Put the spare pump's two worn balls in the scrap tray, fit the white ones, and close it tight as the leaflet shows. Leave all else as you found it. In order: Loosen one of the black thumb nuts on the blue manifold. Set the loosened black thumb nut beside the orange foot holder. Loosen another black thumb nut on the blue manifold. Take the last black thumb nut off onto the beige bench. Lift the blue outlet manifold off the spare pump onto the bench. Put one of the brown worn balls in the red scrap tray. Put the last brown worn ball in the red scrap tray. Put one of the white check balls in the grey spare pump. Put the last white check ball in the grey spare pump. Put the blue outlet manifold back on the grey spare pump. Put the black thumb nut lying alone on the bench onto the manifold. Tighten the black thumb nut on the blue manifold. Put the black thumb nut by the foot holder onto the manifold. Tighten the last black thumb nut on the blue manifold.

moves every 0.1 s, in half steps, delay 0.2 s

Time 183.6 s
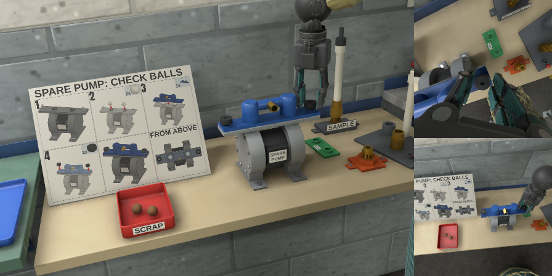C527 R561603505500600500597500477036e675512494

R500502500498396499500
R501500498500398500500
R499500498500398500500
R498500499498396499500
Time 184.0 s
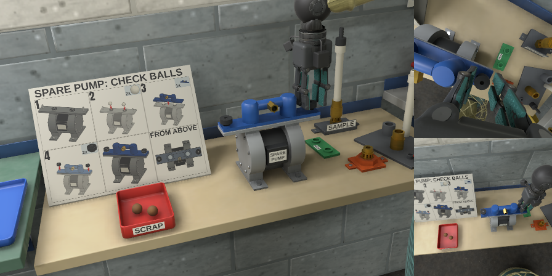C527 R561603505500600500585500552036e678523501

R500502500498396499500
R500502500499396502500e509554529
R500500500499396502500
R498500499498398499500
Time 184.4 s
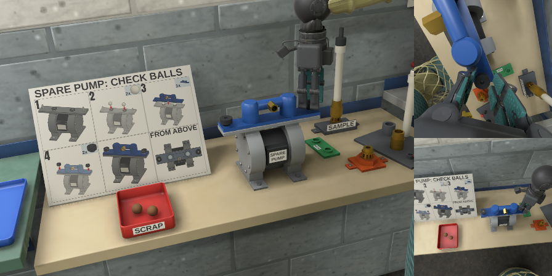C527 R561603505500600500523500597036e680533507

R498500499500398500500
R499500498500396500500
R501500498500396500500
R500500500500396500500e497542518
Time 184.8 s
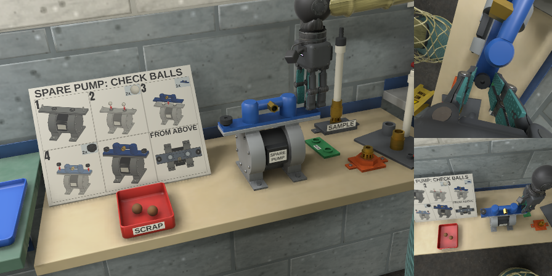C527 R561603505500600500448500585036e680542511

R498500499500396500500
R500502500500396500500
R500500500500398500500
R500500500500398500500e495534511
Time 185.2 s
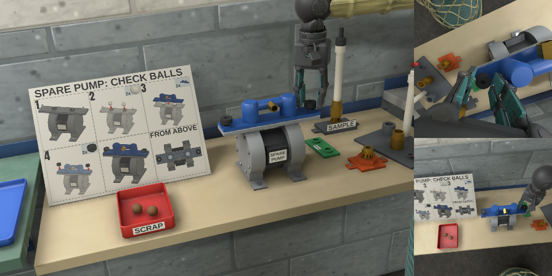C527 R561604505500600500403499523036e680550515

R498500499500396500500
R498500499500396500500e493534511
R499500498500408500500
R501500498501444498500
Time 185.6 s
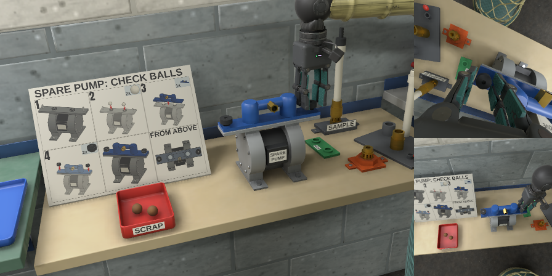C527 R561603505499600500415500448036e680557517

hold
R500500500500498500500
hold
R500500500500500500482
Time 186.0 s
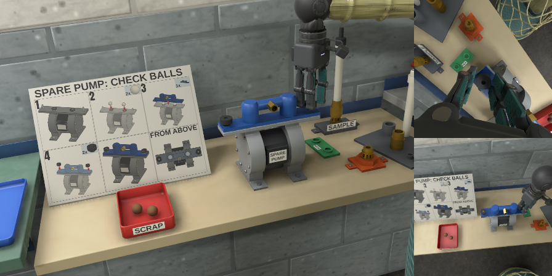C527 R561603505500600500430500428036e679559518

hold
hold
hold
hold
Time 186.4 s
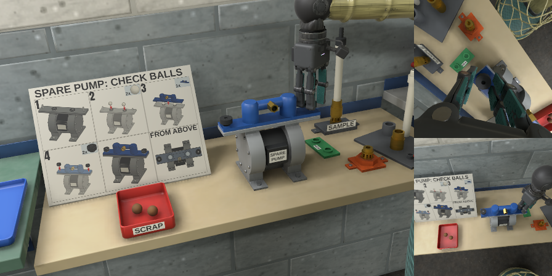C527 R561603505500600500430500428036e679559518

hold
R500500500500510500500
R500500500500548500500e499492498
R500500500500586500500
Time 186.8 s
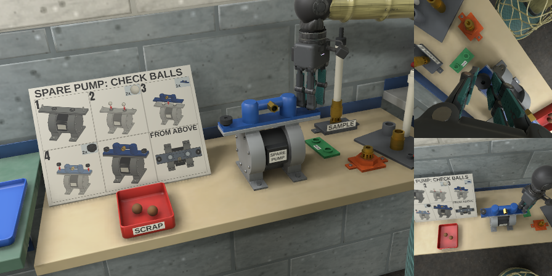C527 R561603505500600500428500430029e679559518

R500500500500602500500
R500500500501604498500
R500500500501604498500e501468490
R500500500500602500500
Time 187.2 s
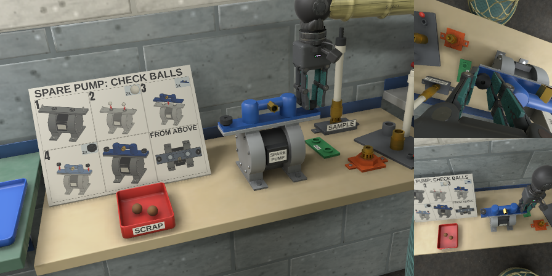C527 R561603505500600500400500494029e680553516

R500500500500604500500
R500500500501604498500
R500500500501604498500
R500500500501604498500e498464485
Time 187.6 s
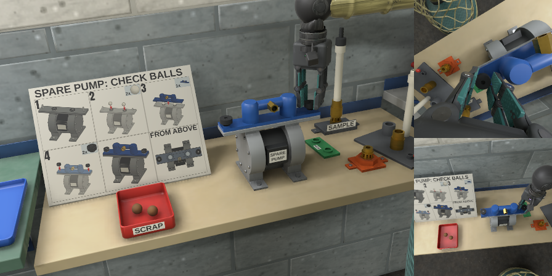C527 R561603505499600500425500566029e680545513

R500500500501604498500
R500502500501602498500
R500502500501602498500
R500502500501604498500
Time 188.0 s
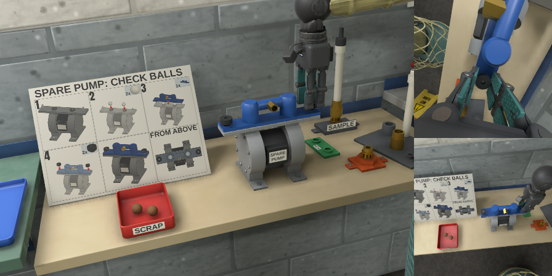C527 R561603505500600500493500600029e680537509

R500502500501604498500e493460478
R500502500501604498500
R499502502501604498500
R499502502502604499500
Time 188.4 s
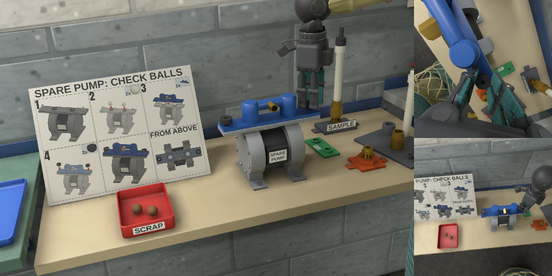C527 R561603505500600500566501575029e679528504

R499502502502604499500
R501502502502602499500e487454470
R501502502501602498500
R501502502501604498500
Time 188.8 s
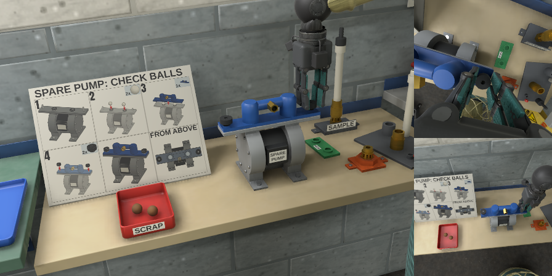C527 R561603505499600500600501507029e677517498

R501502502501604496500
R501502502501604496500
R501502502501604496500
R501502502501594496500
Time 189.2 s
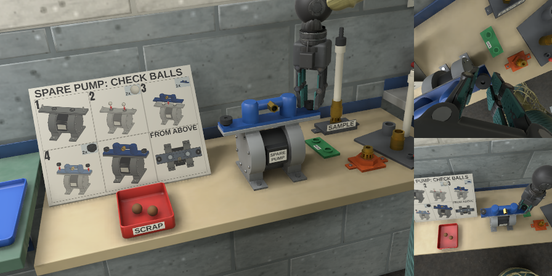C527 R561604505499600499575500434028e673506489

R501502502501556496500
hold
hold
R501502502502498499510
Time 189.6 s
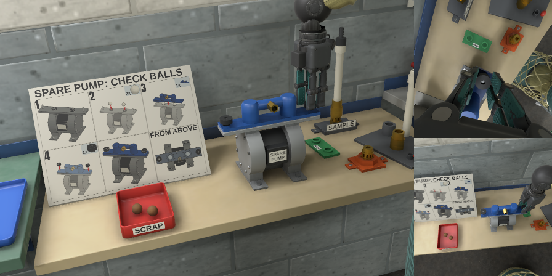C527 R561604505500600499540500408028e668499482

R501502502501498498508
R500500500500498500500
R498500499500472500500
R501500498500430500500e523540539
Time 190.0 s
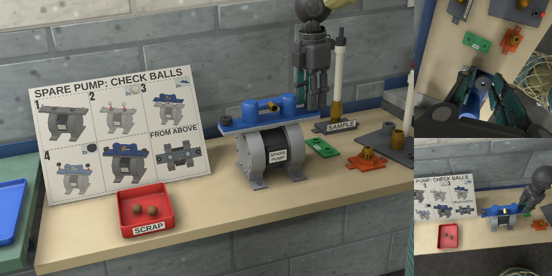C527 R561604505500600500540500408037e668499482

R500500500500404500500
R501500502500398500500
R498500499498398499500
R499500498498396499500
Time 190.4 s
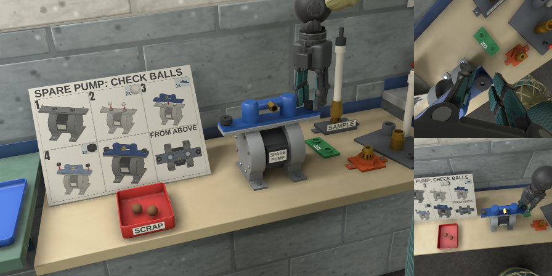C527 R561604505500600500586500450037e673509491

R500502500499396502500
R500500500499398502500
R499500498500396500500
R498500499498396499500e510552534
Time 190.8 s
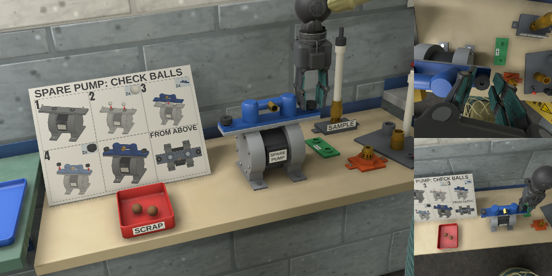C527 R561604505500600500597500525037e677520499

R500500500498398499500
R500500500500398500500
R499500498500396500500
R499500498500396500500
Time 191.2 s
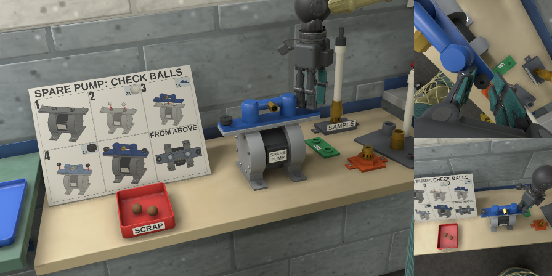C527 R561604505500600500551500586037e679530505

R500502500500396500500e504548524
R500502500498396499500
R498500499498396499500
R498500499500398500500
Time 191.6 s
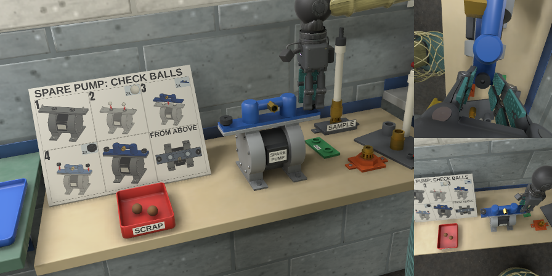C527 R561604505500600500475500597037e680540510

R501500498500398500500
R500500500500396500500e500542516
R500500500498396499500
R498500499498396499500
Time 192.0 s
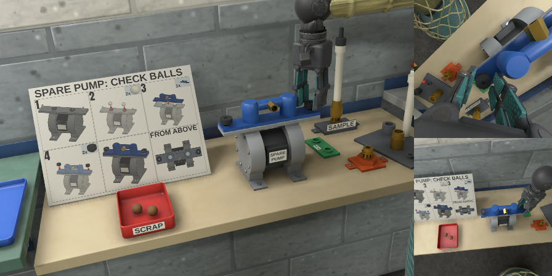C527 R561604505500600500414500551037e680548514

R498500499500398500500
R499500498500398500500e497536512
R501502498500396500500
R500500500500396500500
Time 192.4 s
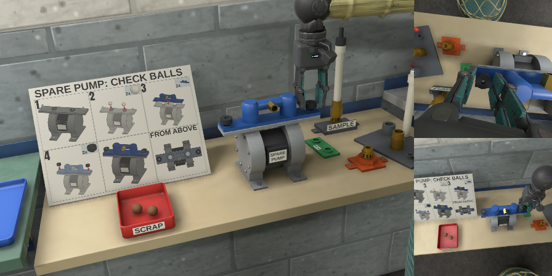C527 R561604505500600500403500475037e680555516

R500498500500424500500
R498500499500466500500
hold
hold
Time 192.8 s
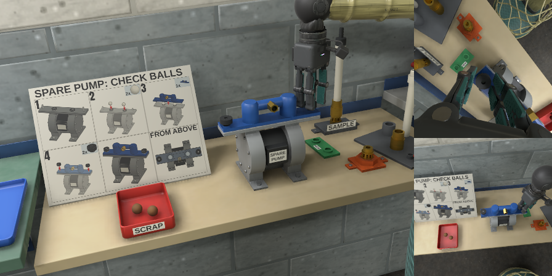C527 R561604505500600500430500429037e679560518

R501500498500500500482
hold
R500500500
hold
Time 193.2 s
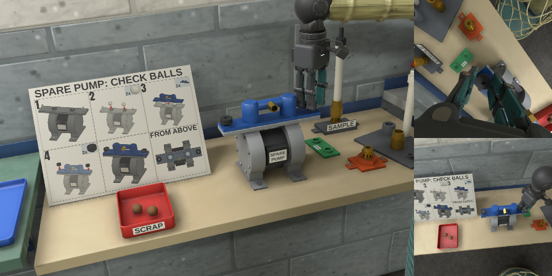C527 R561604505500600500430500428029e679560518

hold
R500500500500528500500
R500500500500570500500e501484496
R500500500500596500500
